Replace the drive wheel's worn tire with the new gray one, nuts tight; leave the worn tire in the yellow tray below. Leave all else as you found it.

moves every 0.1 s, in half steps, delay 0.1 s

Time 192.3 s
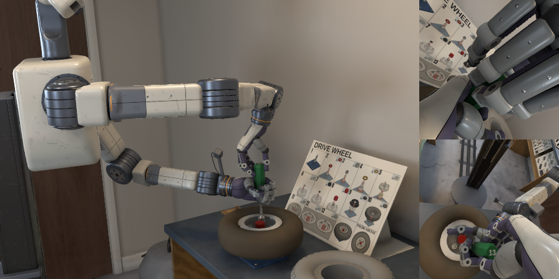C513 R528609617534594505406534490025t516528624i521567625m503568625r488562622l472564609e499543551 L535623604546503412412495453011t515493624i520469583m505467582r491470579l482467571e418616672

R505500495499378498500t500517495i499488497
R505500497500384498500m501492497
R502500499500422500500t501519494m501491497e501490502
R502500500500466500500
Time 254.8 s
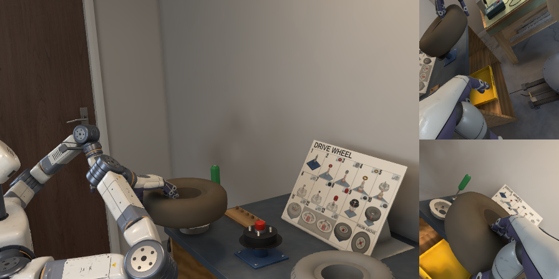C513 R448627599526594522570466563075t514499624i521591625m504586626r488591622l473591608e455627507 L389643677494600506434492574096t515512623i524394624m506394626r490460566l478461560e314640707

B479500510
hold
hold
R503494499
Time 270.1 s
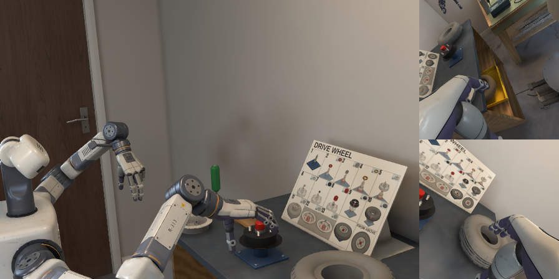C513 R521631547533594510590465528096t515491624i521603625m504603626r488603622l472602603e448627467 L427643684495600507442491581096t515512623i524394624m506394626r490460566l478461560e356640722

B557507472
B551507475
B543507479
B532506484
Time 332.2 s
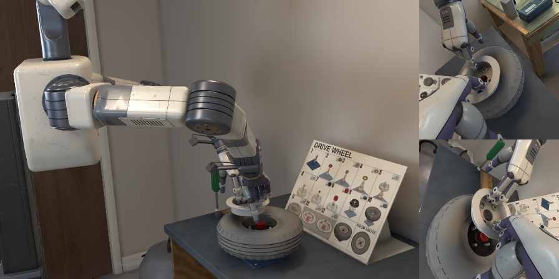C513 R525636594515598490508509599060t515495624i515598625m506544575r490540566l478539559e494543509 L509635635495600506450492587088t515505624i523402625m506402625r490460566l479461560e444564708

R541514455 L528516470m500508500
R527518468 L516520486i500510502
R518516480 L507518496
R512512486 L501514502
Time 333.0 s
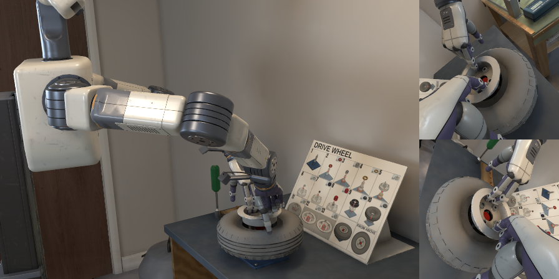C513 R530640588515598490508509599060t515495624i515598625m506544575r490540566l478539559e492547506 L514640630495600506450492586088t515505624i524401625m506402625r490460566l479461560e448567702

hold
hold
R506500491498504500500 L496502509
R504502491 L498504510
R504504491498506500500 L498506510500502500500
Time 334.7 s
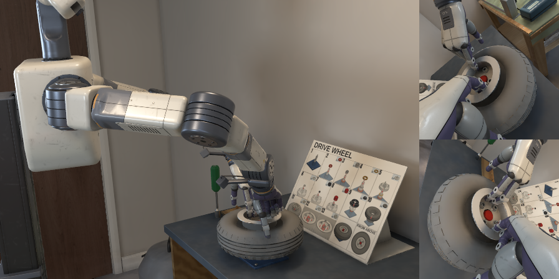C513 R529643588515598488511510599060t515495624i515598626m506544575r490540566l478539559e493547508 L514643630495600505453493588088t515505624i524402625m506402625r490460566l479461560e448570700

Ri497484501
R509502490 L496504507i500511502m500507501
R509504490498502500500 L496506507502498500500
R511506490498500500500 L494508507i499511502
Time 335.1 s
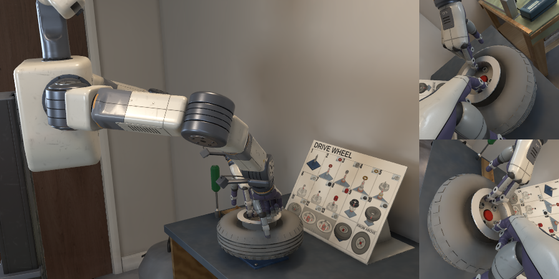C513 R529643588515598488511510599060t515495624i515597625m506544575r490540566l478539559e493548508 L515643630495600505453493588088t515505624i524401625m507402625r490460566l479461560e448570700

R509506490 L494508509500498500500
R509506490i497486502 L496508509
R507506489 L496508509m499507500
R506506491 L496508507
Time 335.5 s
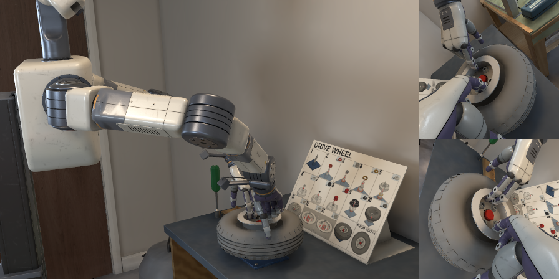C513 R529644588515598488509511599061t515495624i515599625m506544575r490540566l478539559e493549508 L514645630495600505452493587088t515505624i524401626m507402626r490460566l479461560e448571700

R506506491 L496508507
R509506490
L498504510m500507499
Ri497485501
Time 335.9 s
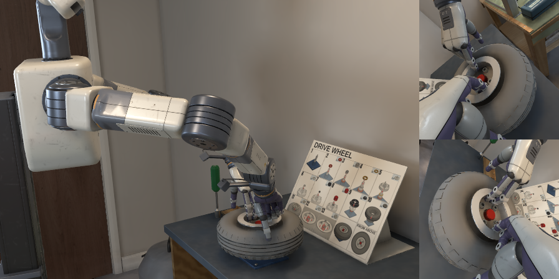C513 R530645588515598488509511599060t515495624i515598626m506544575r490540566l478539559e493549508 L514646630495600505452493587088t515505624i524402626m506402626r490460566l479461560e448571700

R506500491 Li500511501
hold
hold
hold
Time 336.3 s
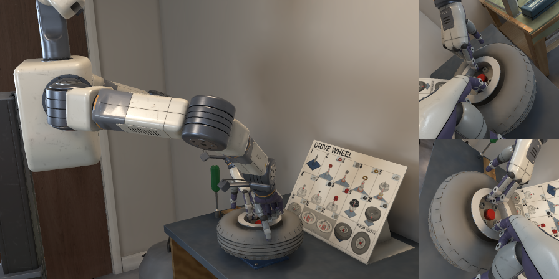C513 R529645588515598488509511599060t515495624i515598625m506544575r490540566l478539559e493549508 L514646630495600505452493587087t515505624i524402625m506402625r490460566l479461560e448571700

R507500489498504501500 L496502507501500502500
hold
R509500490498504501500 L496502507499500504500m500506501
R509500490498502501500
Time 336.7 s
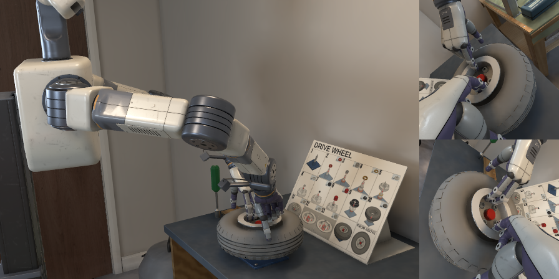C513 R529645588514598488510511599060t515495624i515598625m506544575r490540566l478539559e493549509 L514646630494600505452493587088t515505624i524402625m506402625r490460566l479461560e448571700

hold
Li500511502
L496502507
Ri498485502 Lm499507500
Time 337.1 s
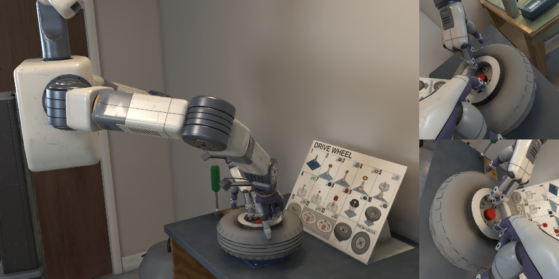C513 R530645588513598487509512599060t515495624i515598625m506544575r490540566l478539559e493550509 L514646630494600504452493587088t515505624i524401625m506401626r490460566l479461560e448572700

hold
R506502491
Ri498484502 L496504509
R506504491 L496506509502500500500
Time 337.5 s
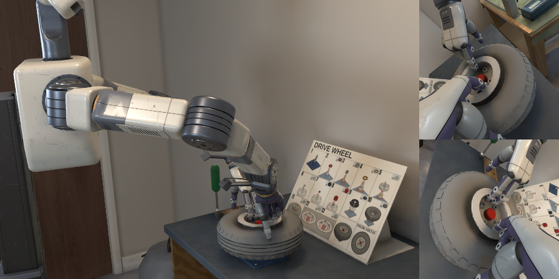C513 R530645588513598487509512599061t515495624i515599625m506544575r490540566l478539559e493550509 L514646630493600504452493587088t515505624i524402625m506402625r490460566l479461560e448572700

R506504491500504498500
L496504507
hold
hold
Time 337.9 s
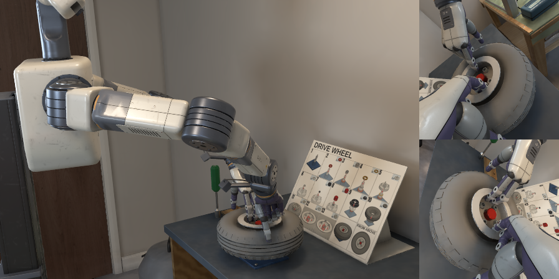C513 R529646588513598488509511599060t515495624i515598625m506544575r490540566l478539559e493550509 L514646630494600504452493587088t515505624i524402625m506402625r490460566l479461560e448572699

Lm500506500
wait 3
R508502492 L496504507
R508504492 L496506507
R506504491 L496506507
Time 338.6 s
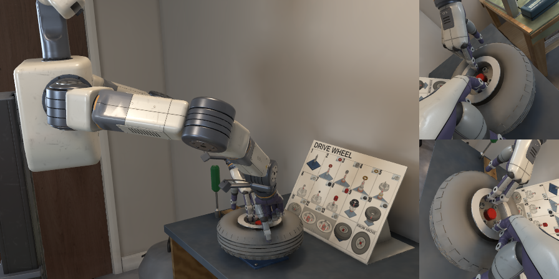C513 R530646588513598488509511599060t515495624i515598625m506544575r490540566l478539559e493551509 L514647630494600504452493587088t515505624i524402625m506402625r490460566l479461560e448572699

R506504491 L496508507
R506506491 L496508507
R508508492e501494502 L496510507
R508508492e501496502 L496510507m500507499
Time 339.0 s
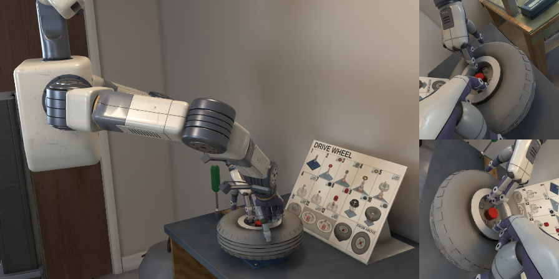C513 R529648588513598488509511599060t515495624i515598625m506544575r490540566l478539559e493551509 L514648630493600505452493587088t515505624i524402625m506402625r490460566l479461560e448573699

R508506492
R506506491 L496506509
L496506507502500500500m500506500
L496504507
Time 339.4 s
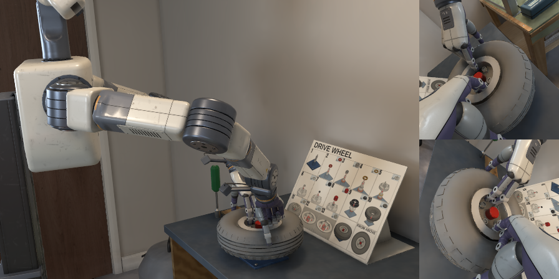C513 R530649588513598488509511599060t515495624i515598625m506544575r490540566l478539559e494551510 L514649630493600505451493587088t515505624i524402625m506402625r490460566l479461560e448573699

hold
Lm500506501
hold
Rt500492499i497493502 Lt500508499i501502502m500497502
R506502493i497495502 Li501501501m500495501
R505502495i497496501 L497504505i500502501m500495501
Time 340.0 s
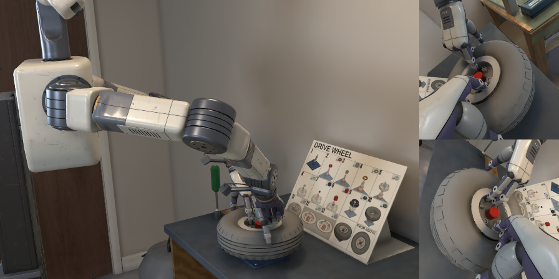C513 R530649588513598488510511599068t515489623i515600625m506544575r490540566l478539559e494551510 L514649630494600505451493587096t515511623i524396625m507398626r490460566l479461560e448573699

R502502499498502500500i497495501 Li500506502m499496500
R502502500i497496501 L499506504i500505501m500497499
R501502504i498497501
R501500504i499498500 L499504504i500503501m500499499
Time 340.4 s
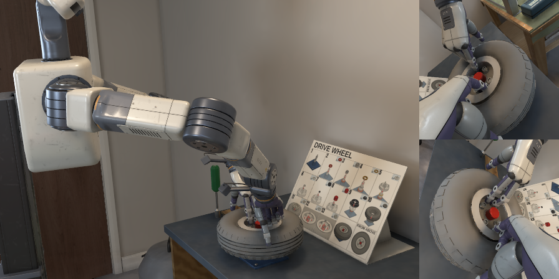C513 R529649589514598487510511599069t515488623i513600625m506544575r490540566l478539559e494551511 L514649629494600505451493587096t515512623i524397625m506394626r490460566l479461560e448573699

R501500502i500500499 L497504503
R500498502i500502499 L497502503i500501500
R500494502i500503499 L497498503i499500500
R500488502i501503499 L499490504
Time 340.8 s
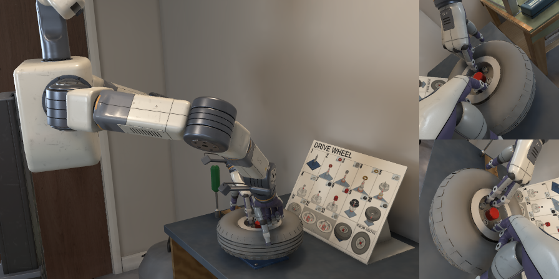C513 R529648589514598487510512599070t515488623i513601624m506544575r490540566l478539559e494550511 L514649630493600505451492587096t515512623i524397625m506394625r490460566l479461560e448573699

R500480500i502504499 L497482503i500499500e503482505
R500470500 L498470501
R500462500 L498462500i500498499
R500460500 L500460498i500497499
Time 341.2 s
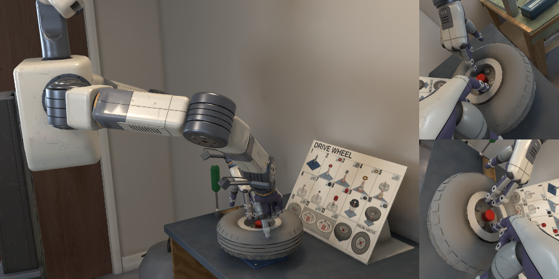C513 R529643589514598487510512599072t515488623i515605623m506544575r490540566l478539559e494547509 L514643630493600505451492587096t515513623i523398625m506394625r490460566l479461560e448569700

R500464502 L500464498
R500476500 L500476500
hold
R500498500
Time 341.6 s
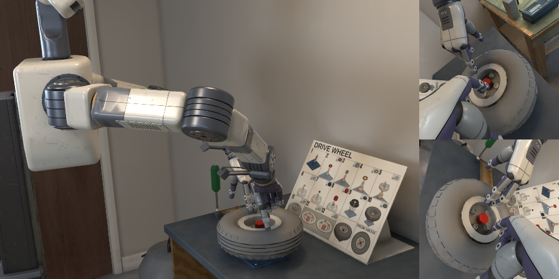C513 R529638589514598487510512599072t515488623i515605623m506544575r490540566l478539559e493545508 L514638630493600505451492587096t515512623i524395624m506394625r490460566l479461560e448567701

hold
hold
L500500500
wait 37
Lr500500501
Li499500500m499500500r500501515l501502506
Li498500500r498490540l501498528
Li498500500m498500500r496453552l497473546
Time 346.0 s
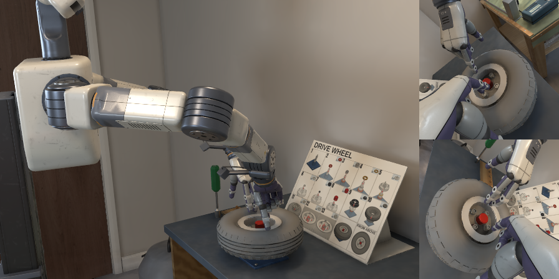C513 R529638589513598487510512599072t515488623i515605623m506544575r490540566l478539559e493545508 L514638630493600505452492587096t515512623i523394624m506394625r490462576l479463564e448567701

Lr496438537l492444537
Lr499447513l493441512
Lr502478500l497466497
Lr501490498l500486495
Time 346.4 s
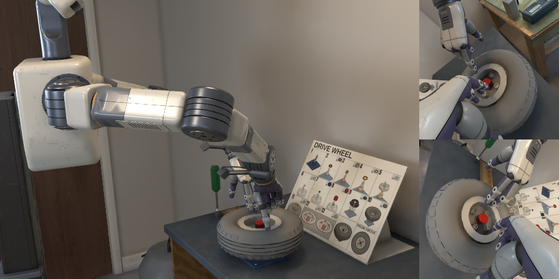C513 R529638589513598487510512599072t515488623i515605623m506544575r490540566l478539559e493545508 L514638630493600505452492587096t515512623i521394624m504394625r486399623l472405607e448567701

Ll501495497
Ll500496498
Ri502501500m499501511r500499505l501499501 Lr500499500
Ri504501501m498509532r499501524l502497513
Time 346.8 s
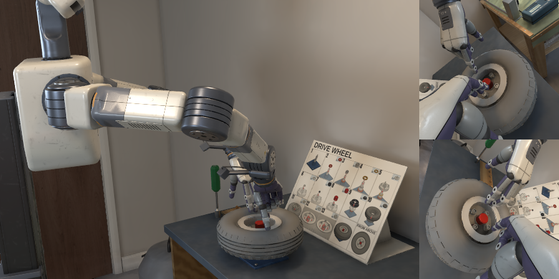C513 R529638589513598487510512599072t515488623i515605623m506543575r490540566l478539559e493545508 L514638630493600505452492587096t515512623i521394624m504394625r487393621l472398603e448567701

Ri505500501m498538546r497527549l499509538
Ri504500501m498559536r497557548l495542546
Rm500551516r499556528l492567526
Rm501524501r500540505l492552504
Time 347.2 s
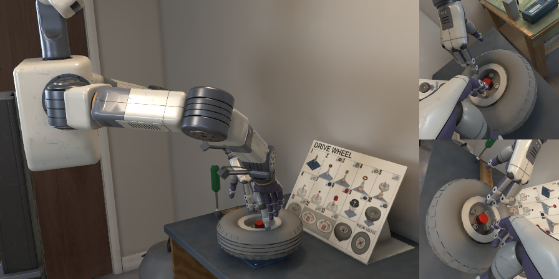C513 R529638589513598487510512599095t515488623i521606624m503590626r487579622l475563607e493545508 L514638630493600505452492587096t515512623i521394624m504394625r487393621l472396602e448567701

Rm500509499r500518498l498525494
Rr500509498l500508496
Rl501503498
hold
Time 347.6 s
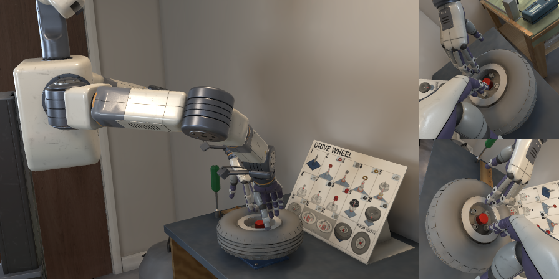C513 R529638589513598487510512599096t515488623i521604625m504606625r487606621l472604603e493545508 L514638630493600505452492587096t515512623i521394624m504394625r487393621l472396602e448567701

Rl500501500
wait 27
R500490500t500509502i500496501m500494501r500494500l501497502 L500490500t500495501i500504501m500505500r500505500l500503502
R500478500t500517502i500488501m500487501r500487500l501491505 L498482501498498500500t500488501i500512501m500512500r500512500l501509505
R497460503498494500500t500515501m500488500r500487500 L492474506493492496500t500486501i500514501m500512500r500512500
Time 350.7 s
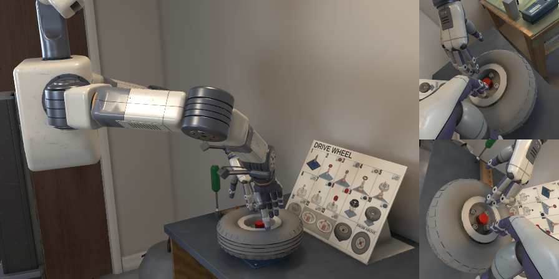C513 R529637589513598487510512599094t515492624i521600626m504603625r488603621l472603603e493544507 L514637630493600505451492587096t515509624i521398625m504397625r487397622l472398604e448566702

R490444508498488501500t500510500i500492499m500489500r500487500l500491504 L482476512486486490500i500508500m500506500r500506500
R481428516494476500500t500509500i500493499m500489500r500487500l500490503e500462502 L470484521477478484500t500487501i500505501m500503500r500506500l500505502
R474422522489464501500t500511500i500490500m500488500r500487500l500490502e502460509 L456496528468470479500t500497500i500502500m500505500l500501501e414514571
R465418530487452503500t500511500i500489500m500488500r500488500l500486501e507462520 L448508534461464475500t500486500i500506500l500503501e391530571
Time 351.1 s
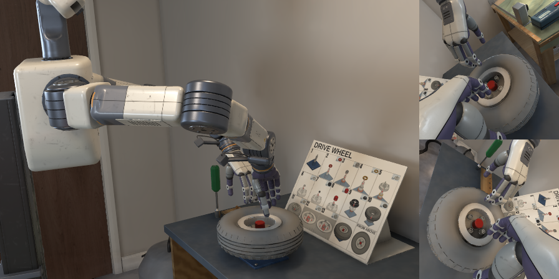C513 R527625591515598486499515599063t515508625i521587626m504587626r488585621l472589609e493537507 L510633632501600493441506581070t515493625i521410626m504407625r487408621l472407608e437568713

R460420533485446502500t500509500i500489500m500489500r500495500l500489500 L443514535457460473500t500503499i500500499
R463432530485450502500t500502500i500495500m500494500r500496500l500495500 L449518530461464475500
R469444523487456503500t500502500i500495500m500497500l500498500 L457516524468470479500
R474450520489460501500t500502499m500498499r500498500 L462516519472474480500
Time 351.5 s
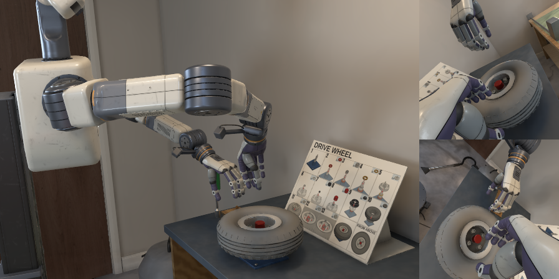C513 R520610597520596482465524591043t515517625i521576626m504575626r488576621l472578609e495532513 L501635638523593470427537558068t515494624i521411625m504411625r487410621l473412609e413579721

R474452520489462501500t500502500m500499500 L464516518472474480500
R474450522489462501500t500501500e506472533 L463516522472474480500
R474450522489464501500e506472534 L463516524474474481500
R474450522489464501500e506472541 L459520524470470480500
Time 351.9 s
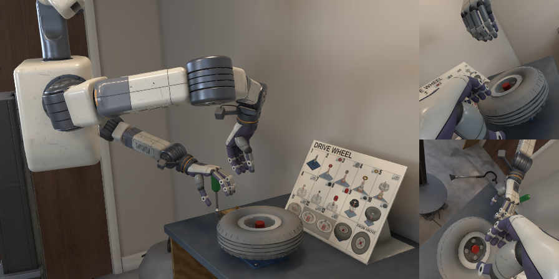C513 R515600601524595481442530576039t515519625i521573626m504574626r488575621l472577609e496527519 L494637641541581459425556536069t515495624i521410625m504411625r487410621l473412609e389595716

R474450520489464503500 L455522523466466479500
R475454518491464504500 L452526527465464476500
R480464515493472502500 L451526531461460475500
R487476509494482500500 L452524533457458474500
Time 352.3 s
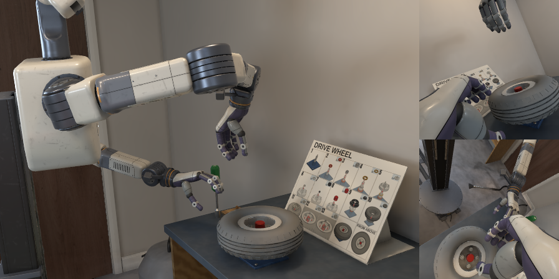C513 R510590605527594481425533557039t515519625i521573626m504574626r488575621l472577609e497523526 L486641647563563454431572504069t515495624i521410625m504411625r487410621l473412609e365608698

R495490505496492499500 L461520538454456478500
L474518543454456480500
L490514547451456483500
L500510549450456485500
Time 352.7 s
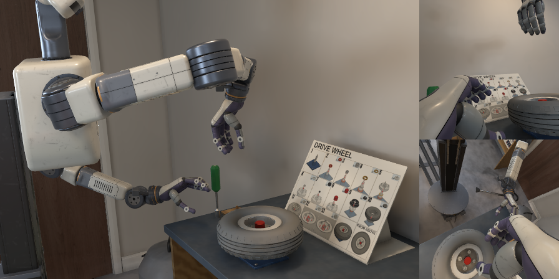C513 R508588606529594481422535552039t515519625i521573626m504574626r488575621l472577609e497522528 L479643655584537460448576461069t515495624i521410625m504411625r487410621l473412609e354614680

R500500500 L504506550450456487500
L505504551449456489500
L505504551447456488500
L505504551448456487500e519520433
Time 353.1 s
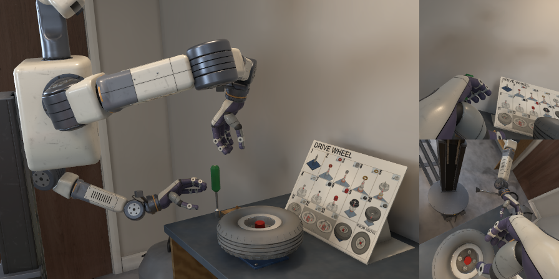C513 R508588606529594481422534552039t515519625i521573626m504574626r488575621l472577609e497522528 L480644667596518478472559424069t515495624i521410625m504411625r487410621l473412609e354619662

L507504551450456487500e526516461
L509502552450456487500e533514477
L507502551450458487500e534512482
L506502549452458488500e536512489
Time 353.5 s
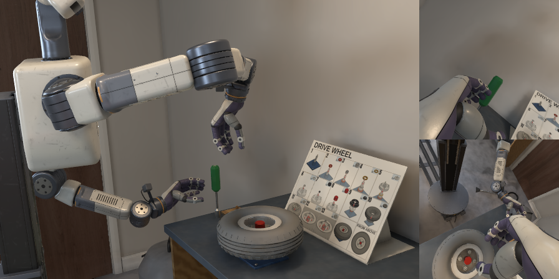C513 R508588606529594481422534552039t515519625i521573626m504574626r488575621l472577609e497522528 L481644678600505504503529404069t515495624i521410625m504411625r487410621l473412609e360622656

L507500545455462490500e536512497
L508500535463468492500e532508502
L506500526472478495500e524506502
L502500517483486496500e516504502
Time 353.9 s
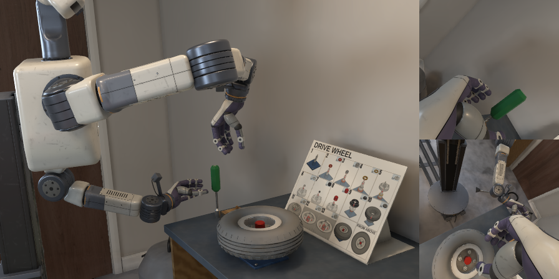C513 R508588606529594481422534552039t515519625i521573626m504574626r488575621l472577609e497522528 L482644688596503528528500404069t515495624i521410625m504411625r487410621l473412609e366624656

hold
L500500502498498500500
hold
hold
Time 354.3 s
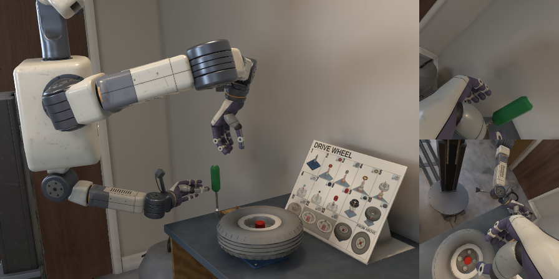C513 R508588606529594481422534552039t515519625i521573626m504574626r488575621l472577609e497522528 L482644689595504532532494405069t515495624i521410625m504411625r487410621l473412609e367624656

L517500506e518502517
L536500511e539504535
L559502519e562504549
L572504525e574504542
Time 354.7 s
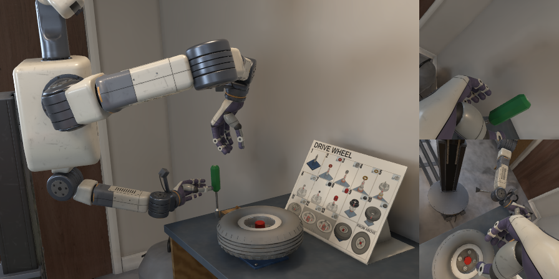C513 R508588606529594481422535552039t515519625i521573626m504574626r488575621l472577609e497522528 L488644691595503532532494405069t515495624i521410625m504411625r487410621l473412609e374624662

L580502527e579502531
L576502526e578496533
L561502520e564494525
L547502516e548496512
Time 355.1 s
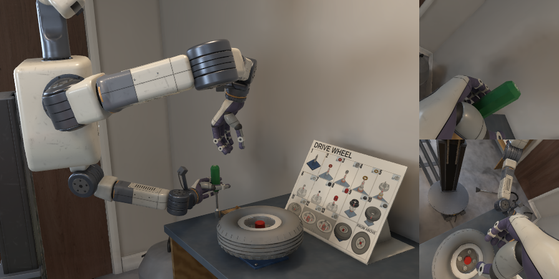C513 R509588606529594481422534552039t515519625i521573626m504574626r488575621l472577609e497522528 L503645697595503532532495405069t515495624i521410625m504411625r487410621l473412609e389624668

L532502510e532498502
L521500507
L510500502
hold
